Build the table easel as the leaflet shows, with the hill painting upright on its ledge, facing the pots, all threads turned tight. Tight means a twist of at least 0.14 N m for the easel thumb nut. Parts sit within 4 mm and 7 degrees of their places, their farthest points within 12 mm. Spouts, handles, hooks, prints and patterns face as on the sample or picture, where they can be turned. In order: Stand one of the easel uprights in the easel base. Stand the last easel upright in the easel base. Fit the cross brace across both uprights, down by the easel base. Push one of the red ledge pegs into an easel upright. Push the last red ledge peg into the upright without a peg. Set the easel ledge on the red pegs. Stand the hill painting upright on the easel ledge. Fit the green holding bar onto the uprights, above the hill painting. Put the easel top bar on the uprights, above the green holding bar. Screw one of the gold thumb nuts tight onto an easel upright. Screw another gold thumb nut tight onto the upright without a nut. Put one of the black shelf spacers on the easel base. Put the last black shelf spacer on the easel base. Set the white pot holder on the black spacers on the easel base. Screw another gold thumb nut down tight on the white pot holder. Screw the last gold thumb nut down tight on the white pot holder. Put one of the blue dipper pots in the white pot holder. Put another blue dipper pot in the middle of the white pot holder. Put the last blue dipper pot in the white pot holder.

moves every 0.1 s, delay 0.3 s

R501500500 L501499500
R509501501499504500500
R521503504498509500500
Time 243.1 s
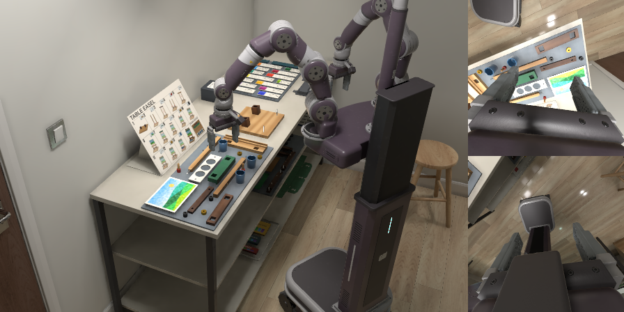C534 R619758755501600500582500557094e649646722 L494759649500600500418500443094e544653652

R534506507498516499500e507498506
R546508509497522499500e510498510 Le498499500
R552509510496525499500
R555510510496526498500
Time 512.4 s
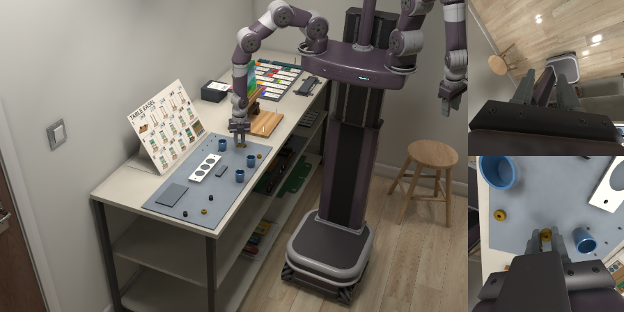C534 R511817738500600500401500488021e519690740 L703728657520596518419526447040e681612681

R501478501
R501475501
R501479501
R501487500
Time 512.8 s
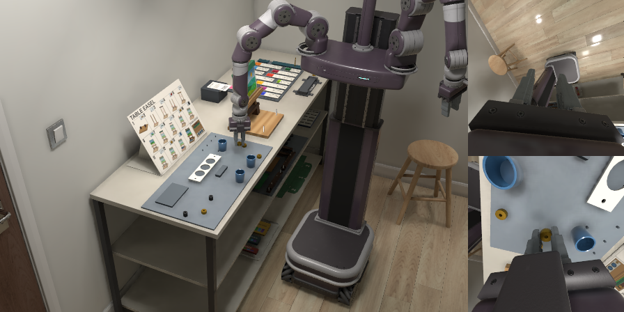C534 R511812738500600500401500488021e519685741 L703728657520596518419526447040e681612681

hold
hold
R500500501
B499499501
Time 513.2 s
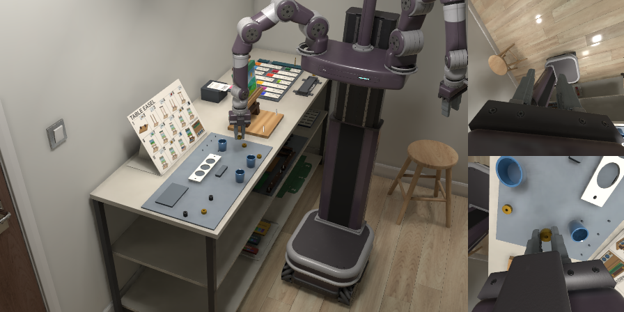C534 R512807738500600500401500488021e519680740 L703728657520596518419526447040e681612681

B493493506
B484482515
B476473523
B474471525
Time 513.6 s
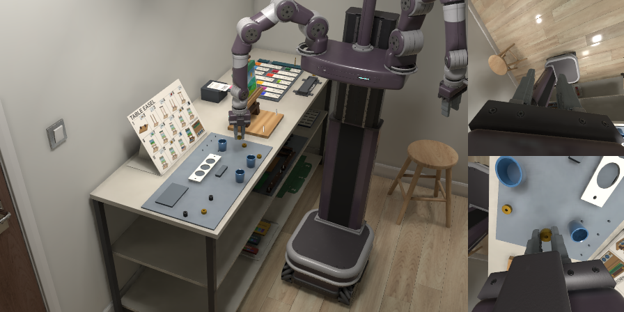C534 R511807738500600500401500487021e519680741 L704728658520596518420526447040e681612683

B479478519
B490490509
hold
hold
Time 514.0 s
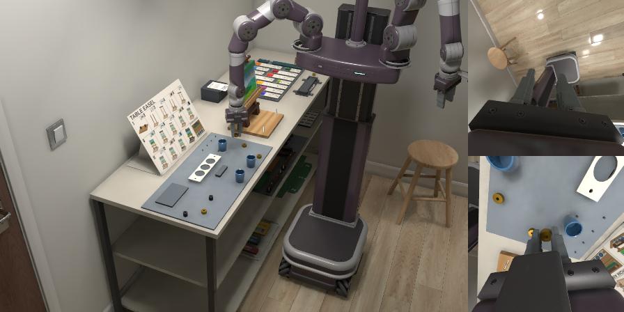C534 R506807746501600499402500481021e514680748 L703727680518597519423526441040e680612700

hold
hold
hold
hold
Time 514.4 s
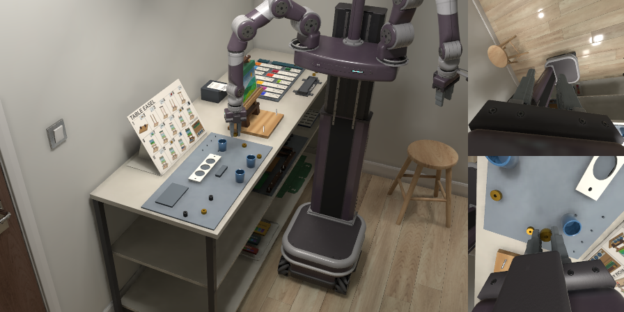C534 R507807743500600501402500481021e514680747 L705728676518596520423526442040e680613700

hold
hold
hold
R501488505501502500500
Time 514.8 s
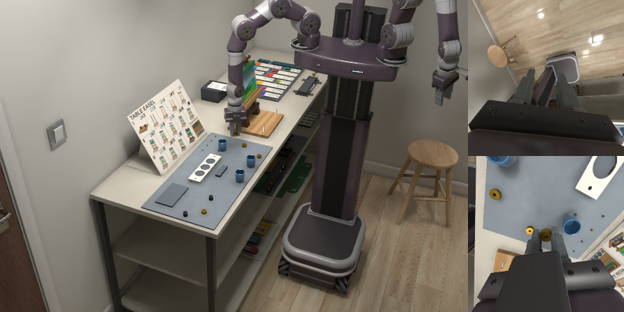C534 R506807745500600500402500481021e514680748 L704727679518596519423526441040e680612700

R500476514501504500500
R499464522502506499500
R500457527503507498500
R500453529503508498500
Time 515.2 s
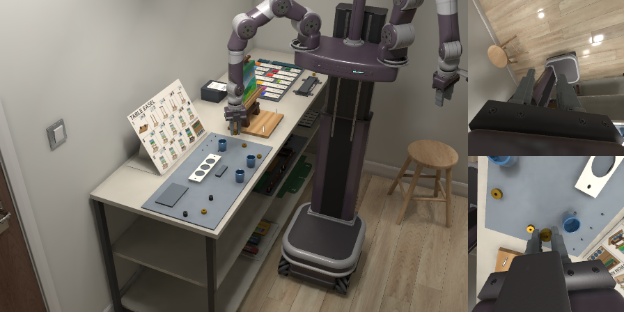C534 R506802747500600501401500484021e515675750 L704728678518596520423526441040e680612700

R500453530503508498500
R500454531503509497500
R500457531503509497500
R500466526502508497500
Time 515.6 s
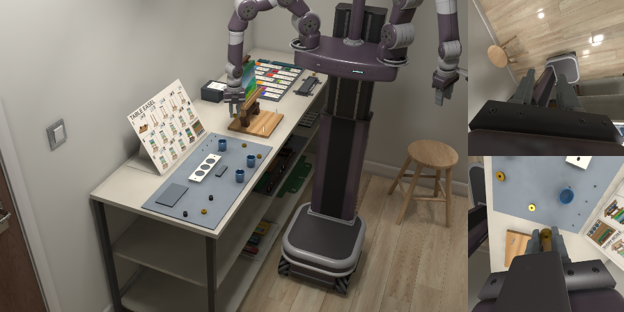C534 R506783759502600504400502495021e517657758 L704728678518596519423526441040e680612700

R500474521501506497500
R500482515500504498500
R500486512500504499500
R500481516501505499500
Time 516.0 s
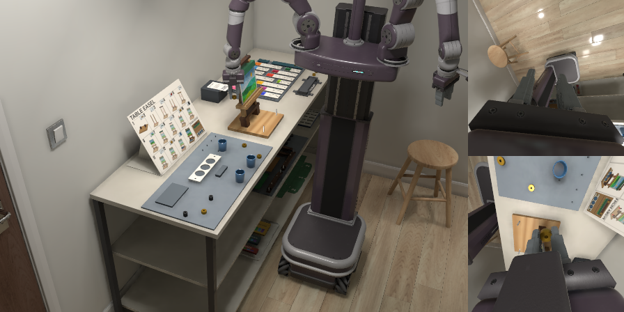C534 R505768770507600506400506506021e519643767 L704728678518596519423526441040e680612700

R500473523500507498500
R500465530499509497500
R500462534499510496500
R500466533498510497500
